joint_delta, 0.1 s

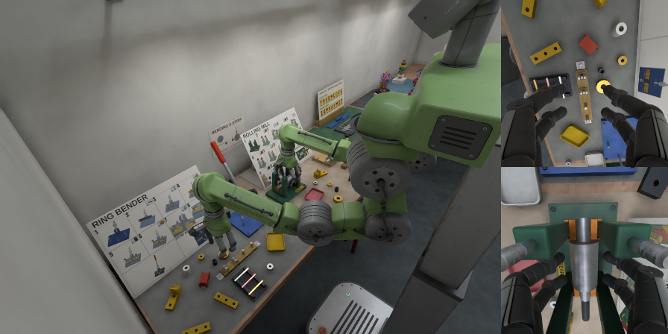R joints -16 -3 72 32 43 -124 59, 532 -68 75, 1 0 -100, 100 0 1, 52, tips 18 -34 146, 18 34 146, -18 34 146, -18 -34 146. L joints 33 -19 82 52 118 151 -104, 426 420 147, 2 0 -100, 99 -15 2, 51, tips 18 33 147, 18 -34 147, -18 -34 147, -18 33 147. Torso joints 740. Base. Camera -61 698 841, 61 -55 -58, -71 -71 -7

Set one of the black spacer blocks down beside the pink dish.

R500503543506557410558501t500499500i500500500m500500500r500500500 L443484487545533470630501t500500500i500499500m500499500r500501500 T505 B500500500
